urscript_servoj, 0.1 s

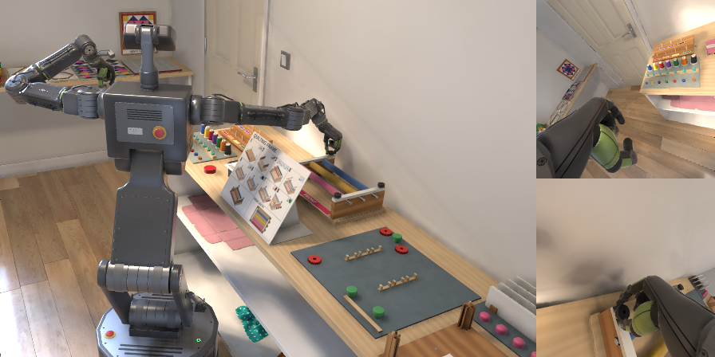R joints 66 68 -71 54 48 -83 94, 428 -709 928, 0 0 -100, -25 -97 0, 7, tips 2 31 125, 27 60 126, 7 45 69, -10 42 62, -22 41 56. L joints 83 73 -49 126 86 -89 36, 400 267 1168, 0 -1 -100, -96 27 0, 16, tips 17 -26 107, 17 -69 108, 6 -44 74, -10 -40 66, -22 -39 60. Torso joints 460. Base. Camera -1781 -431 1857, 90 0 -44, 3 -100 6
servoj([1.1458, 1.1955, -1.2430, 0.9458, 0.8378, -1.4456, 1.6452]) # right
rq_move(237) # right
set_thumb([0.002, 0.031, 0.125]) # right
set_index([0.027, 0.060, 0.126]) # right
set_middle([0.007, 0.045, 0.069]) # right
set_ring([-0.010, 0.042, 0.062]) # right
set_little([-0.022, 0.041, 0.056]) # right
servoj([1.4495, 1.2662, -0.8560, 2.1995, 1.5092, -1.5548, 0.6366]) # left
rq_move(214) # left
set_thumb([0.017, -0.026, 0.107]) # left
set_index([0.017, -0.069, 0.108]) # left
set_middle([0.006, -0.044, 0.074]) # left
set_ring([-0.010, -0.040, 0.066]) # left
set_little([-0.022, -0.039, 0.060]) # left
set_torso([0.460])
set_base([0.000, 0.000, 0.0000])

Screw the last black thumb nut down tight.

servoj([1.1455, 1.1954, -1.2431, 0.9447, 0.8381, -1.4456, 1.6451]) # right
rq_move(255) # right
set_thumb([0.013, 0.035, 0.124]) # right
set_index([0.020, 0.056, 0.124]) # right
set_middle([0.007, 0.045, 0.068]) # right
rq_move(213) # left
set_little([-0.021, -0.039, 0.059]) # left
set_base([0.000, 0.000, 0.0002])
